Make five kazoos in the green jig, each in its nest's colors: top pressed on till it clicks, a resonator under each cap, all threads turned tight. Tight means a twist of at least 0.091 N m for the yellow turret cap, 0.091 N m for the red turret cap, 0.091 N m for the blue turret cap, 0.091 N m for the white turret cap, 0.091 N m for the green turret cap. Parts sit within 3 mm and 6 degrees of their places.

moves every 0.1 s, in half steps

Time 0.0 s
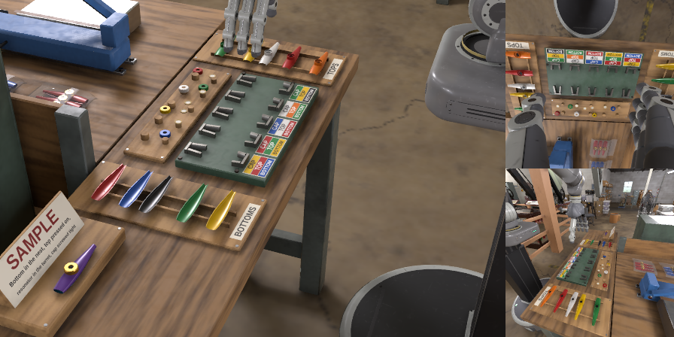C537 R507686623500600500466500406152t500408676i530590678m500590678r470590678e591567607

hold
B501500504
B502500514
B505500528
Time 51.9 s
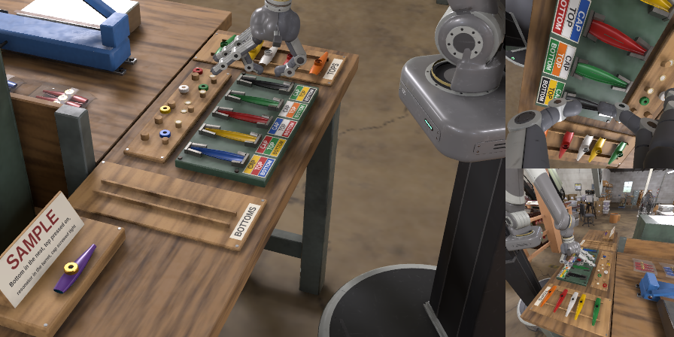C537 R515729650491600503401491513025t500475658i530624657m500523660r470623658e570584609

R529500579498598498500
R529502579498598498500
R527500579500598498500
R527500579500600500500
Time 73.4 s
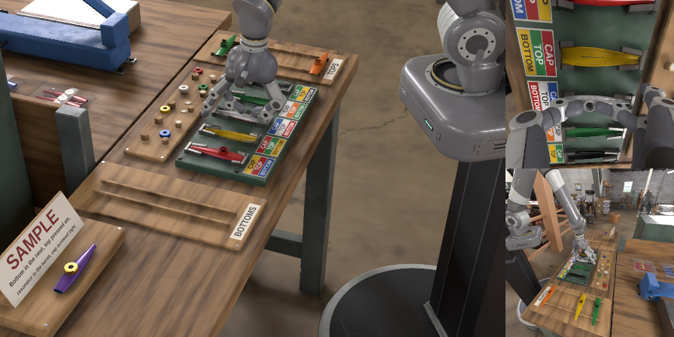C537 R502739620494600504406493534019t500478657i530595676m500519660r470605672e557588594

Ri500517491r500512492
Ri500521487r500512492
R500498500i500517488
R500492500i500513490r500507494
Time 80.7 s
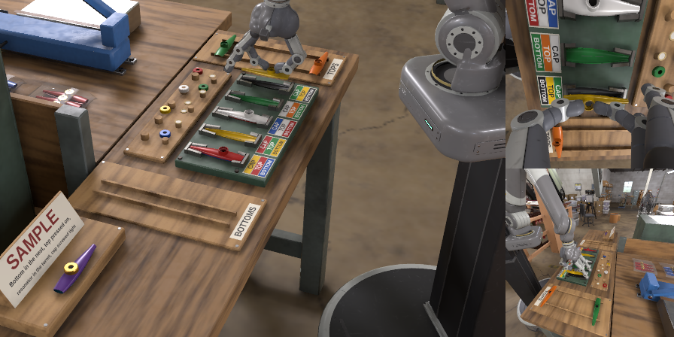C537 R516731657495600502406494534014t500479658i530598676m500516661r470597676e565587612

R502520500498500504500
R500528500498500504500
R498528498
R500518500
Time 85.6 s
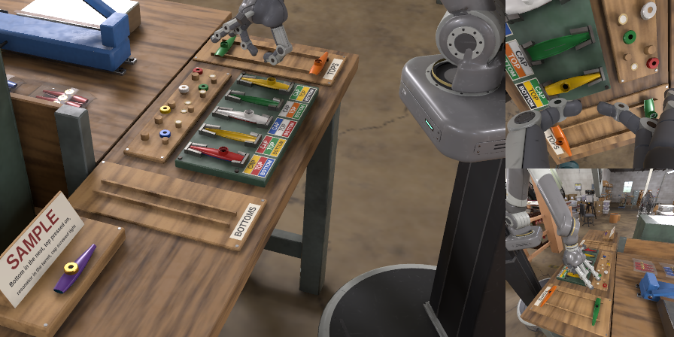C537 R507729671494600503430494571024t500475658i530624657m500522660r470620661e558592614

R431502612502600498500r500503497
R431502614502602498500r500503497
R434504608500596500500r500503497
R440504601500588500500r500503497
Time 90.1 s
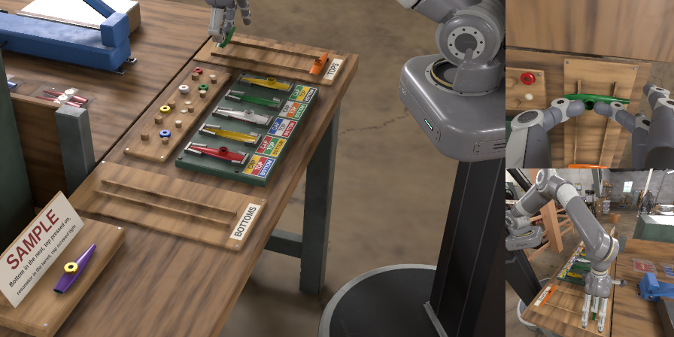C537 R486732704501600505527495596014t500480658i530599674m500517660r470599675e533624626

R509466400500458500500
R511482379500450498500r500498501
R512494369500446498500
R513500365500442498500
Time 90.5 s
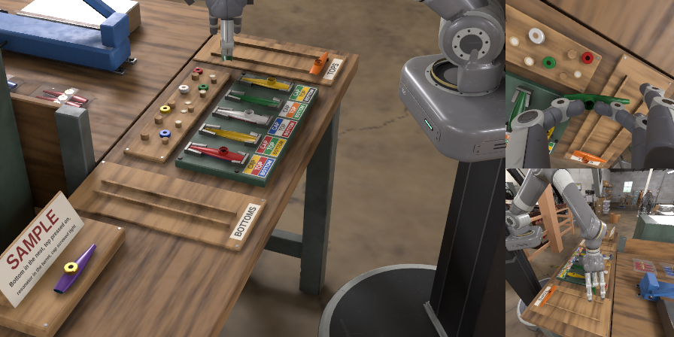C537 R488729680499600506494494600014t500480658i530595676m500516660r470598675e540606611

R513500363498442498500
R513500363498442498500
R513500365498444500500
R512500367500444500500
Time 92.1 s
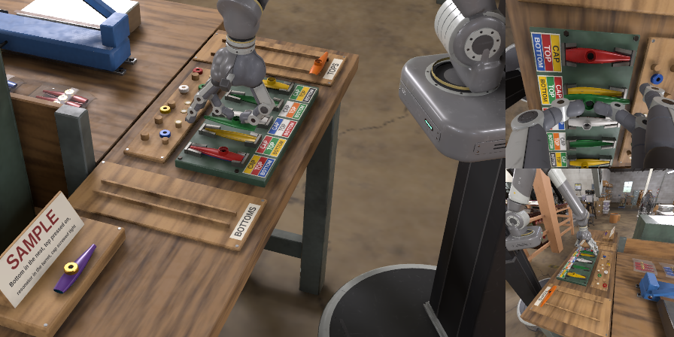C537 R496731602495600502406495534014t500480658i530595676m500516660r470597676e561586585

R500512500
R500522500
R500528500
R500528500
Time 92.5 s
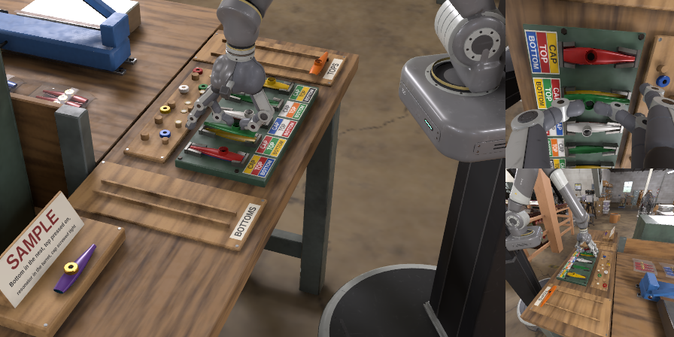C537 R496736602495600501406495534014t500480658i530595676m500516660r470597676e558588586

R500520500498498500500
R500510500
R500508500500500500500
R500510500
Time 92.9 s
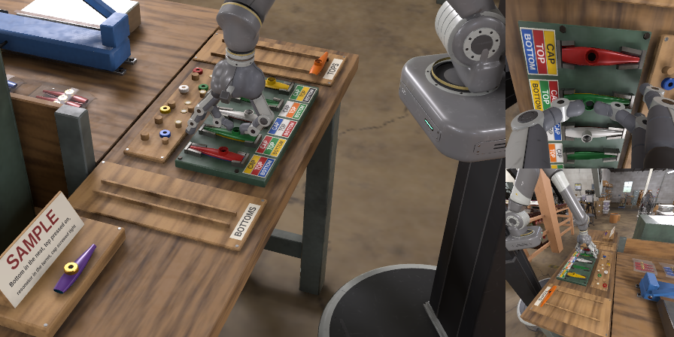C537 R496738602495600501406495534014t500480658i530595676m500517660r470597676e555589586

R500518500
R500526500
R500532500
R502534500
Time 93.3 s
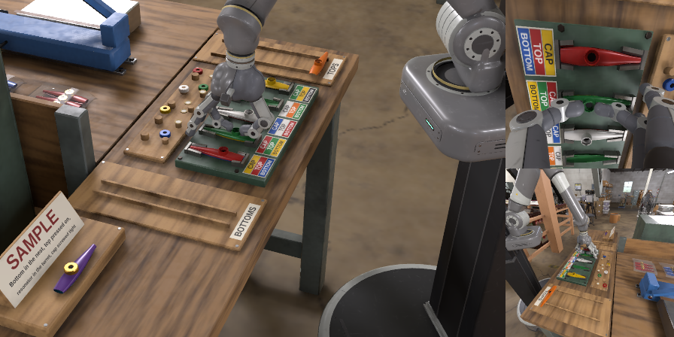C537 R495740602494600501406494534015t500479656i530595676m500517656r470597676e554590586

R502536500
R502538500
hold
R502532500
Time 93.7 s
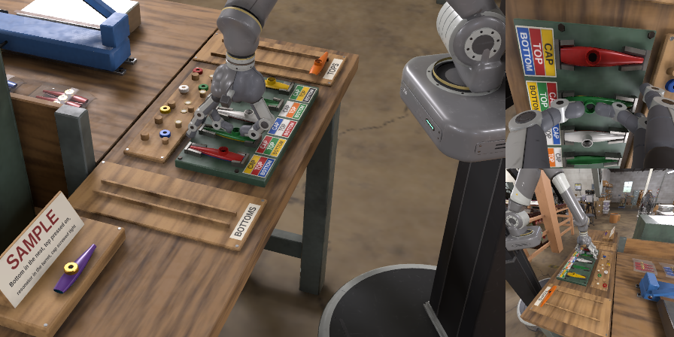C537 R496741602495600501406495534015t500480654i530595676m500518657r470597676e553591587

R500520502
R500508502
R500496502
R502488500
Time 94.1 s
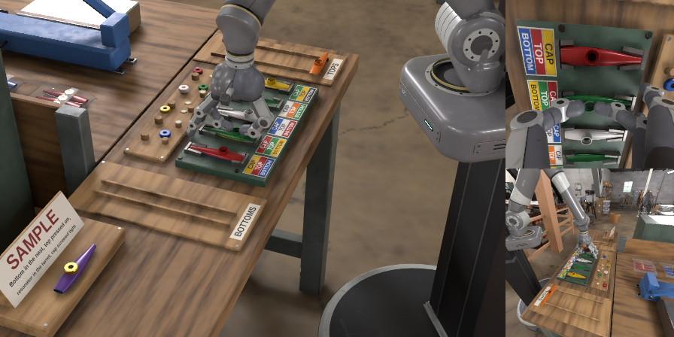C537 R496739602495600501406495534014t500480657i530595676m500517659r470597676e554590587

R502488500
R500488500
hold
hold
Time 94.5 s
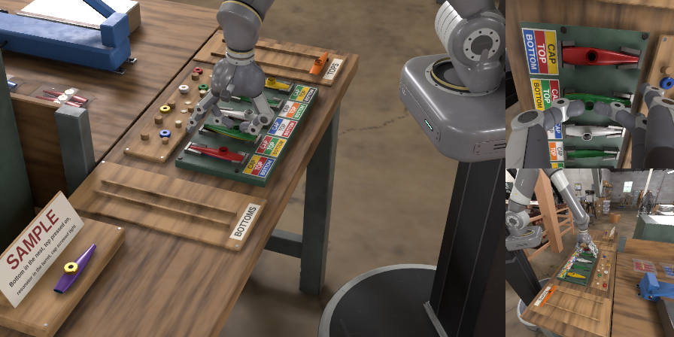C537 R496738602495600501406495534014t500480658i530595676m500516660r470597676e556589586

hold
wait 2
R500504500t500506497i500499500r500499500
R500508500
R500508500
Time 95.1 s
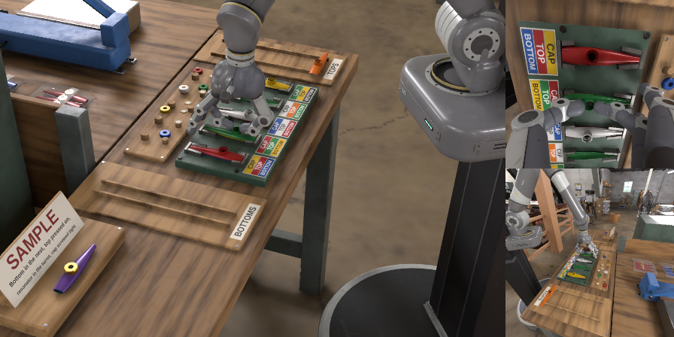C537 R496739602495600501406495534014t500480658i530594676m500517660r470596676e555589586

R500504500t500504497m500494497r500499500
Rt500501499m500498499
Rt500499500m500501500r500501500
Rt500497500m500502500r500501500
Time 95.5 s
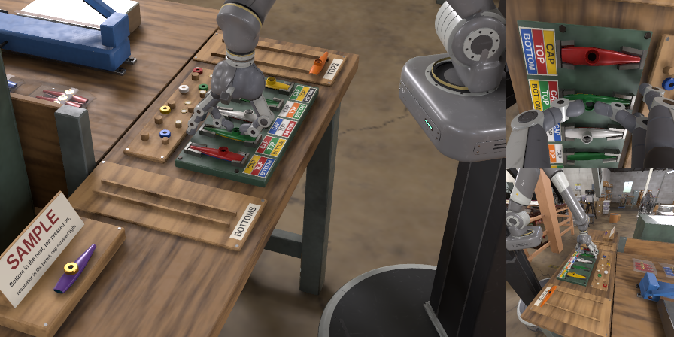C537 R496739602495600501406495534014t500479658i530594676m500517660r470596676e555590586

Rt500496500m500503500
Rt500497500
Rt500499500i500507497m500502500r500507497
Ri500516491r500517490
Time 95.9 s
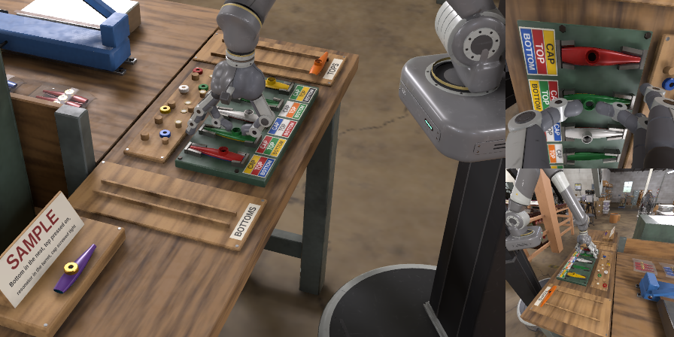C537 R496739602495600501406495534020t500477658i530598675m500520660r470601674e555590586

Ri500517491r500516490
R500498500i500516490r500514490
R500492500t500501500i500514490r500513490
R502484502500502500500t500499500i500512491m500502500r500510492
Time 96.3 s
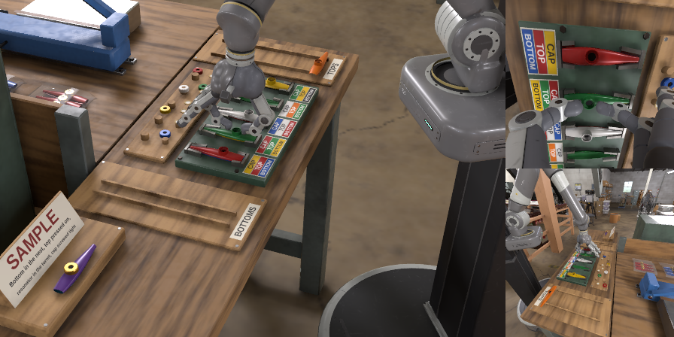C537 R496738602495600501406495534020t500477658i530616664m500520660r470617663e555589586

R505468509500506500500i500508493r500507494
R512456519500510500500i500504496m500502500
R530462547500526498500i500502498
R547478577500542498500r500501499
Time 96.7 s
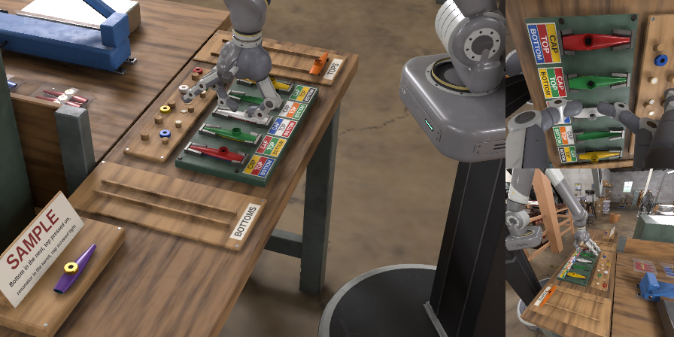C537 R501730610496600502412495548023t500476658i530624657m500522660r470624657e562585587

R557492596498550498500
R563498602498554498500
R565500604500558498500
R565500604500558498500
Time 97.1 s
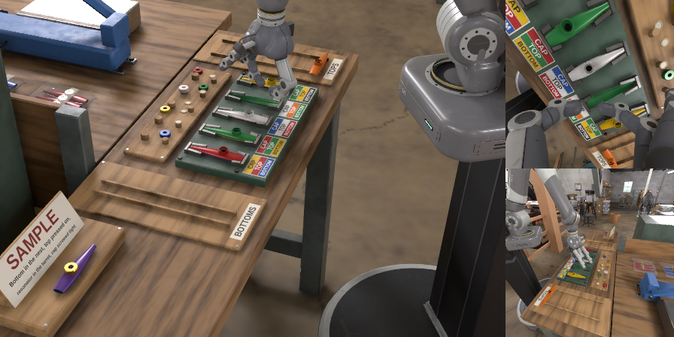C537 R515729632497600502441497580023t500476658i530625657m500522660r470624657e566583593

R565500604500556498500
R567502605500558498500
R565502604500558498500
R565500604500556498500
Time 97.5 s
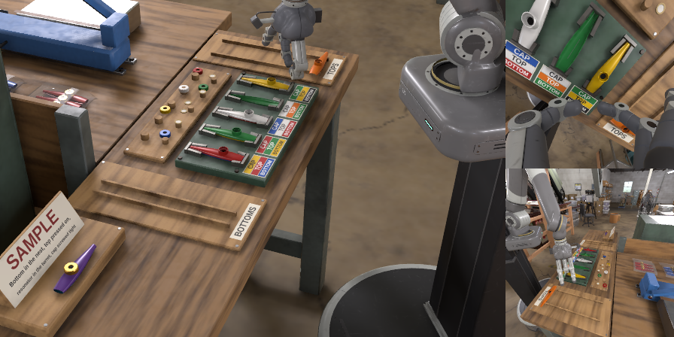C537 R529729656499600502482498598023t500476658i530625657m500522660r470624657e566584601

R564502606500556500500
R565502604500556500500
R559502598500552498500
R550504583500546498500
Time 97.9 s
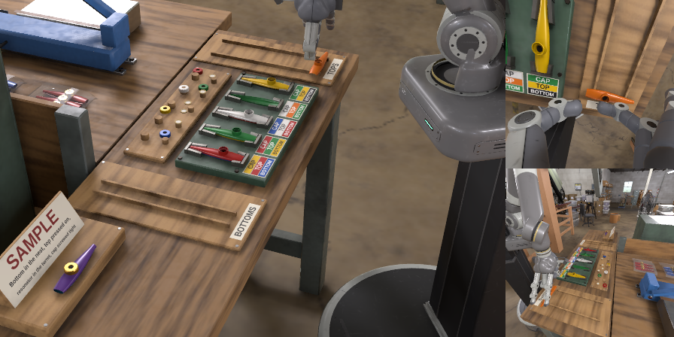C537 R543730678500600501523499597023t500476658i530625657m500522660r470624657e563588611

R535502555502532500500
R519500530502516500500
R507500511
hold
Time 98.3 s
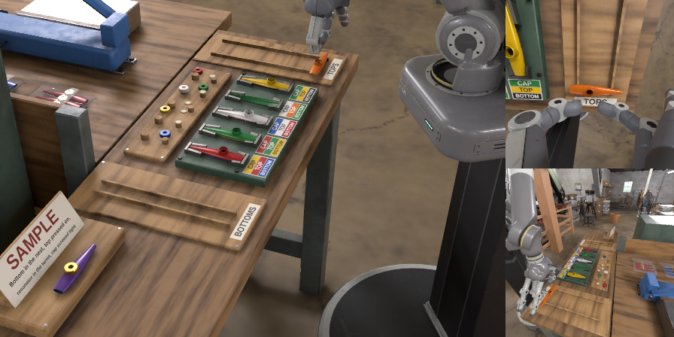C537 R547730684500600501534499594023t500476658i530625657m500522660r470624657e561590616

hold
hold
hold
R498510500502502500500
R498524500504502498500
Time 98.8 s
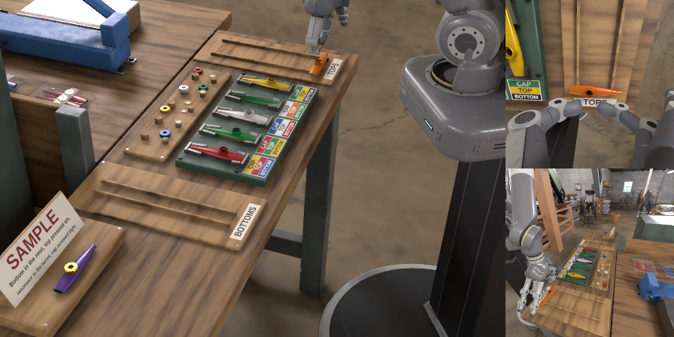C537 R547731684500600502535498594023t500476658i530625657m500522660r470624657e561591616

R498534500504500498500
R498538500504500498500
R500534500
R500528500
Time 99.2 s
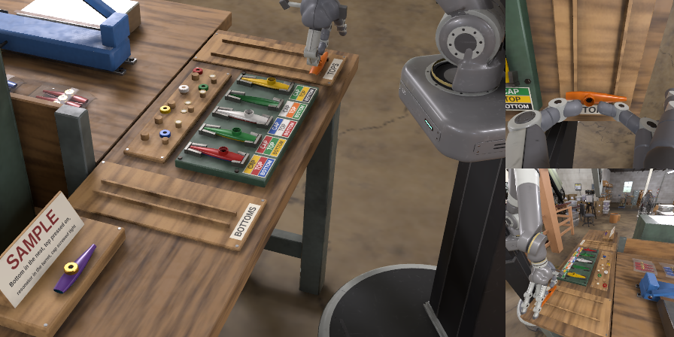C537 R546738685502600504535495594023t500476658i530625657m500522660r470624657e556595618

R502516500
R500508500
hold
hold
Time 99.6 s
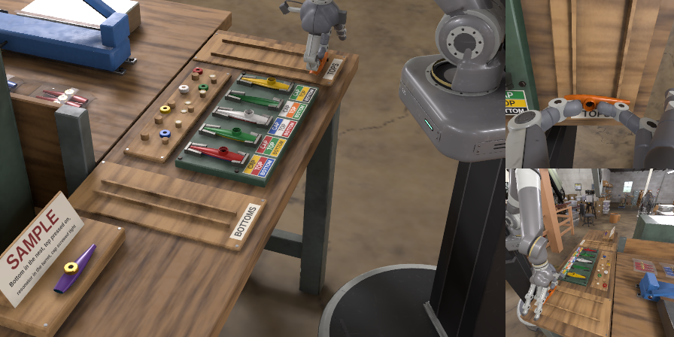C537 R546741685502600505535495594023t500476658i530625657m500522660r470624657e555596620

Rt500504500m500495500
Rt500505500
Rm500495500
Rt500504500m500495500
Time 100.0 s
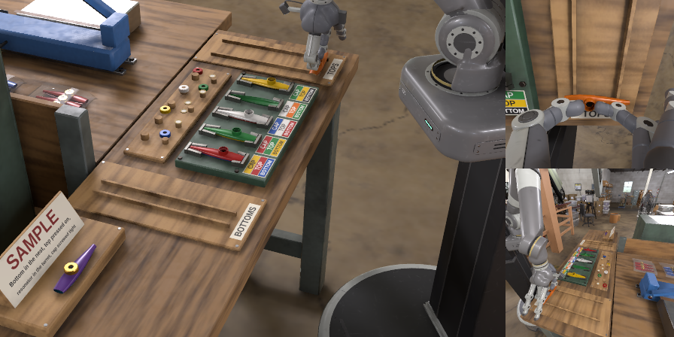C537 R546741684502600505535495594015t500480658i530625657m500518660r470624657e555596620

Rm500495500
Rt500499499i500499501m500497498r500499501
Rt500501498i500495505m500495496r500496504
Ri500493506r500494505
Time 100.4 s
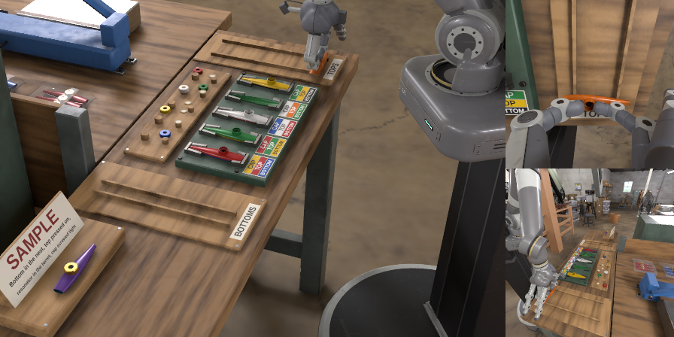C537 R546741685502600505535495594014t500479658i530622659m500516660r470623659e555596619

Rt500504499i500493506m500494498r500492506
Rt500505499i500493506m500494498r500492506
Rt500505498i500492506m500493497r500492506
Ri500492506m500492496r500492505
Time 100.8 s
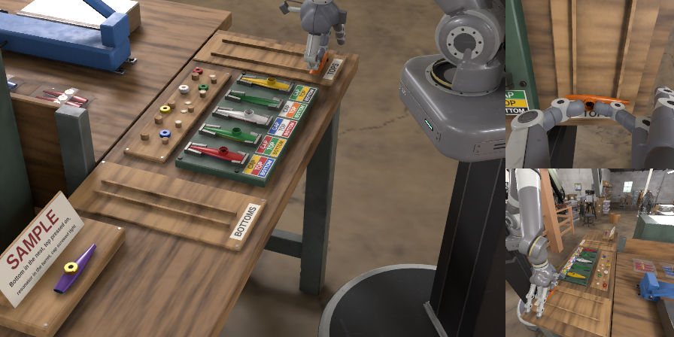C537 R546741684502600505535495594014t500480658i530613667m500517660r470613666e555596619

Rt500505497i500494504r500492505
Ri500495503r500492505
R502494500i500496502r500492505
R500482498i500495503r500492504
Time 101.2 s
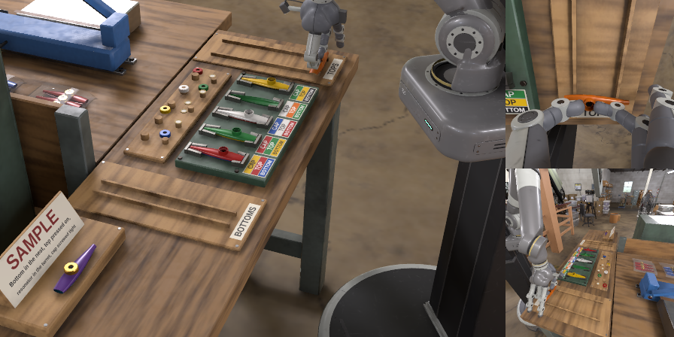C537 R546740684502600505535495594014t500480658i530606671m500517660r470603672e556595619

R493462491500492500500i500494503r500491504
R484448480500480500500
R462454454500454500500i500496502r500496502
R441468426500428500500i500495502
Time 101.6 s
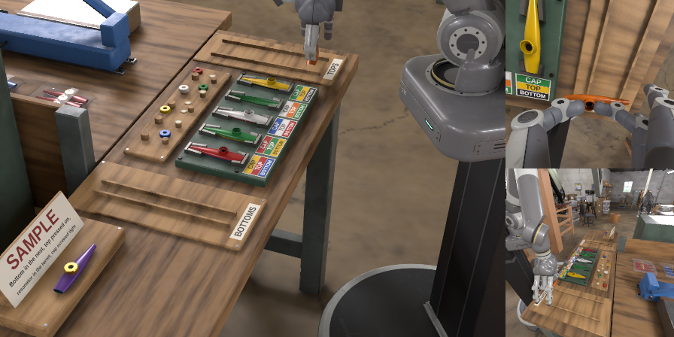C537 R540731677500600505509495599014t500480658i530600674m500517660r470595675e561589612

R426484409500410498500
R419498400500402498500
R415504398500400500500i500497501
R417506398498400500500
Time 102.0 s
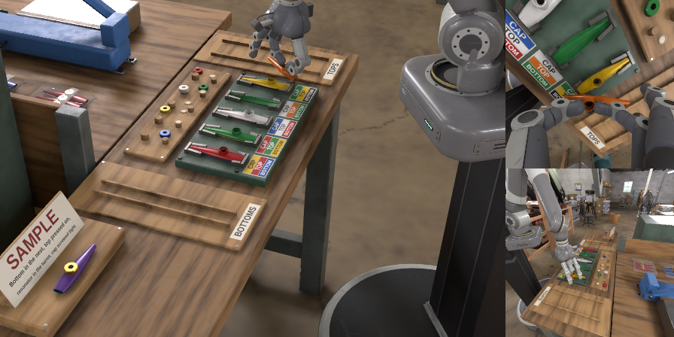C537 R522730655497600505438494578014t500480658i530595676m500517660r470595676e565585604

R425506405498408500500
R433506417498420502500
R455506446498446502500
R477504472500472502500
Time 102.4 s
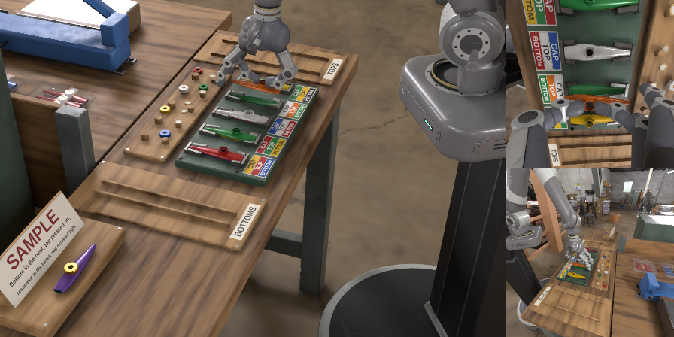C537 R509731639495600502407495537014t500480658i530595676m500517660r470595676e564585602

R491500489500490502500
R498500498498498500500
R500500502
hold
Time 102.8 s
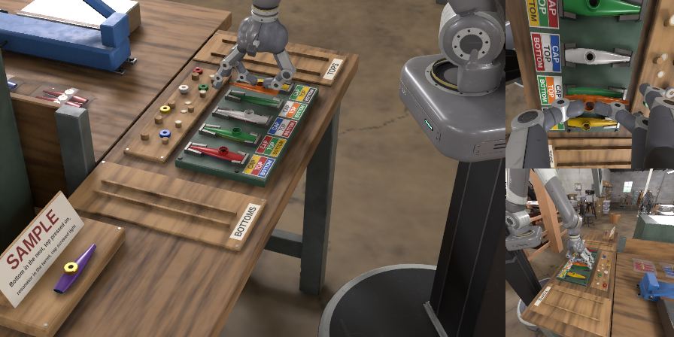C537 R509731638495600502406495534014t500480658i530595676m500517660r470595676e564585602

hold
hold
R502510500498500502500
R502522500496500502500
R500528500494500499500
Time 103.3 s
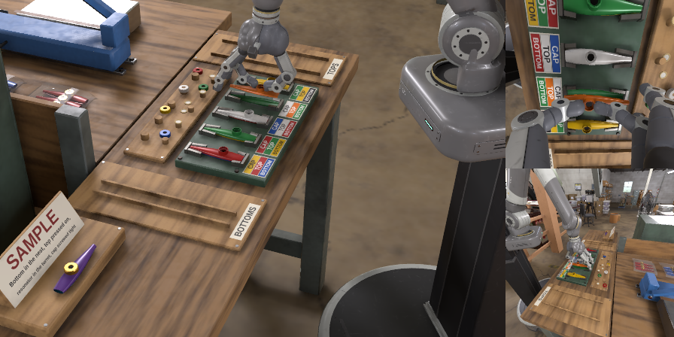C537 R509734638495600500406495534014t500480658i530595676m500517660r470595676e563586604

R498526500
R500520500498500502500
R502512500
R502508500
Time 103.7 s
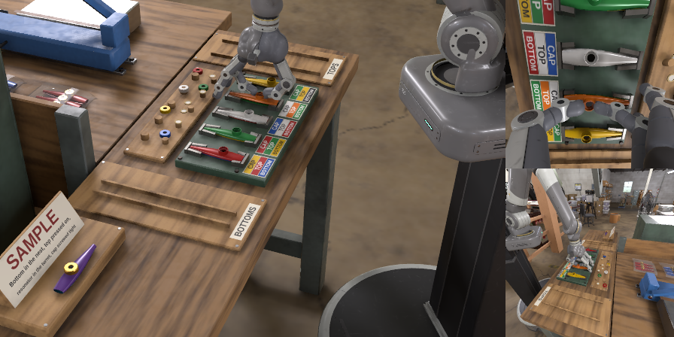C537 R509738638494600498406495534014t500480658i530595676m500517660r470595676e560589607

R500510500
R500518500
R500524500
R500530500
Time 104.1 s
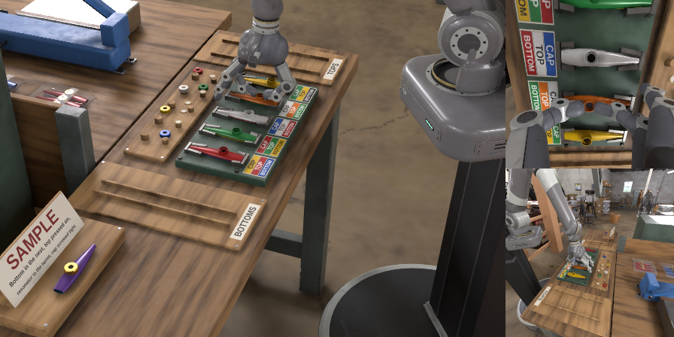C537 R509740638494600498406495534015t500479656i530595676m500517658r470595676e559589607

R502534500
R502534500
R500534502
hold
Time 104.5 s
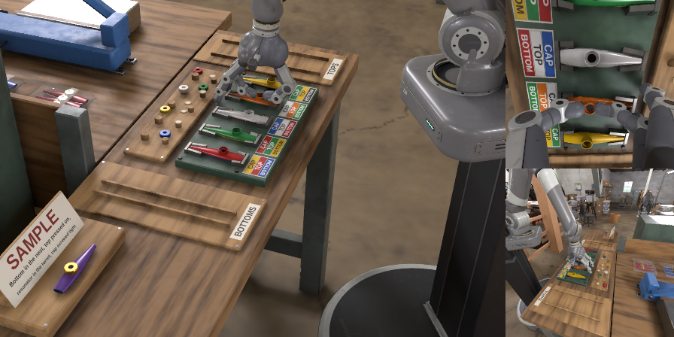C537 R509741638494600498406495534015t500479654i530595676m500518657r470595676e558590608

R500530502
R500520502
R500508502
R502496502
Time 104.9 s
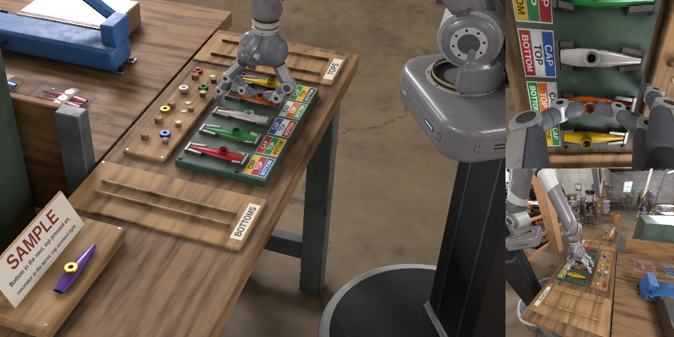C537 R509740638494600498406495534015t500479655i530595676m500517658r470595676e558590608

R502488500
R502486500
R500488500
hold
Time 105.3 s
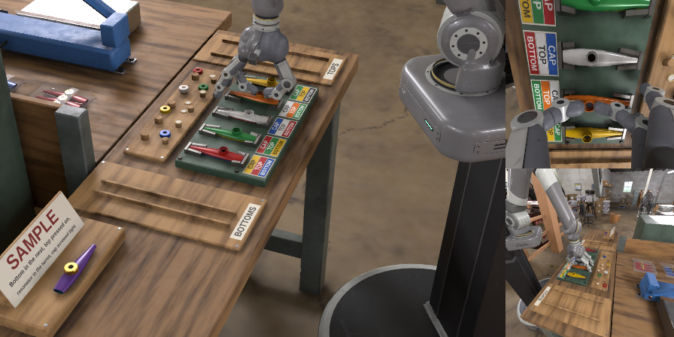C537 R509738638494600498406495534014t500480657i530595676m500517660r470595676e560588607

hold
hold
R500498500
hold
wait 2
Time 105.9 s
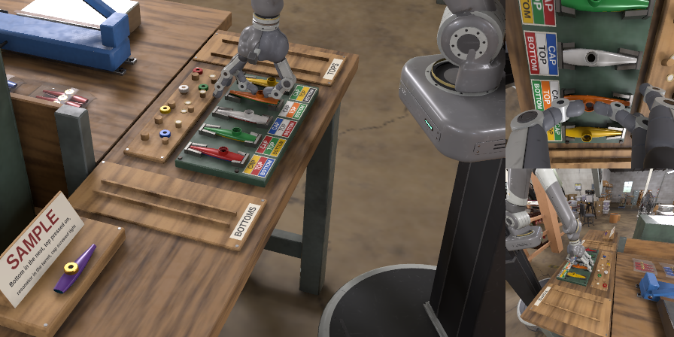C537 R509737638494600498406495534014t500480657i530595676m500517660r470595676e560588607

R500506500
R500508500
R500508500
R500506500t500504498m500493497
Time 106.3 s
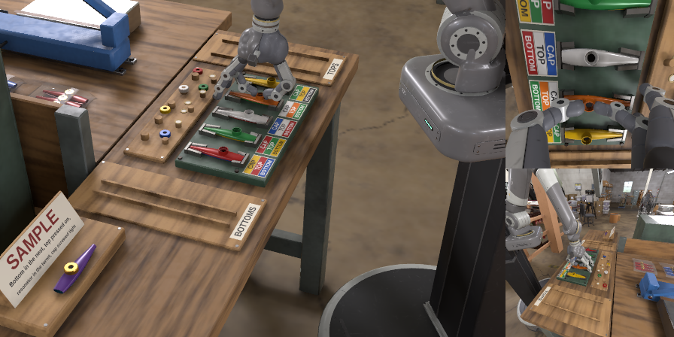C537 R509739638494600498406495534014t500479657i530595676m500516660r470595676e560589607

Rt500502499m500498499
R502500502t500499500m500501500
Rt500498500m500503500
R500500500t500497500m500503500
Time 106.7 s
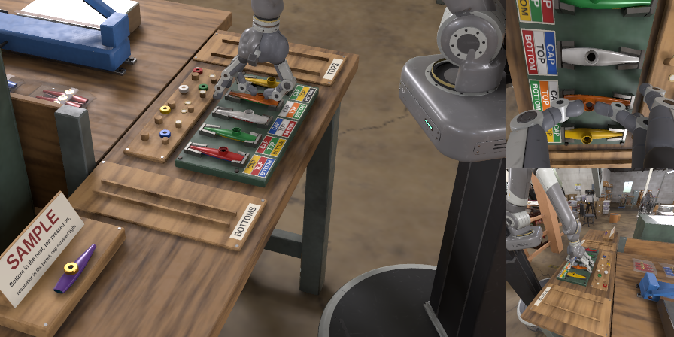C537 R509739638494600498406495534016t500479657i530595676m500518660r470595676e560589607

hold
Rt500499500i500513493m500502500r500513493
Ri500520489r500520489
hold
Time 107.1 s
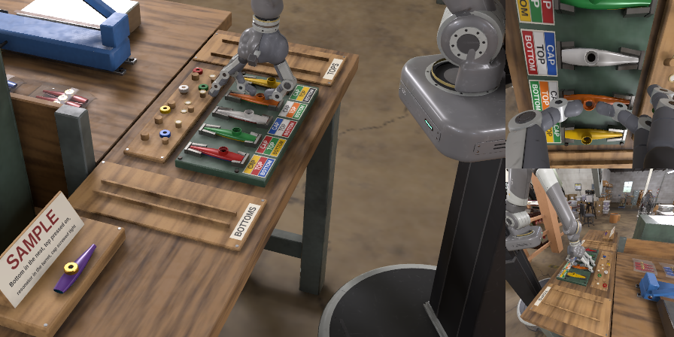C537 R509739638494600498406495534020t500477657i530605671m500520660r470606670e560589607

Ri500514490r500514491
R500494500i500512491r500511491
R498484500i500510492r500509492
R488466501t500503499i500504497m500495498r500504497
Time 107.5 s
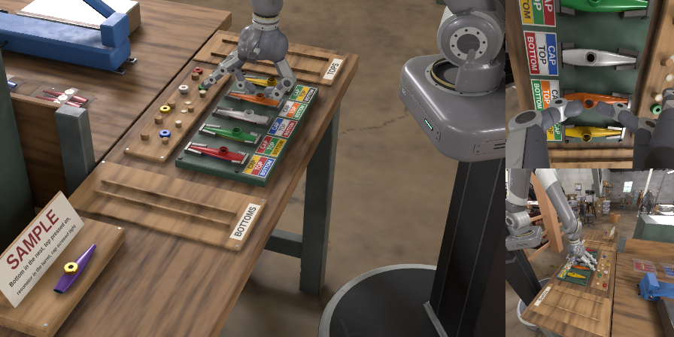C537 R509737638494600498406495534020t500477657i530622659m500520660r470621659e561588607

R472454503500498498500t500502500i500502498m500499500r500503497
R437464504502498496500t500504499i500499501m500494498r500499501
R405484505t500500501i500502499m500501501r500500499
R385504507502498496500r500505496e428546493
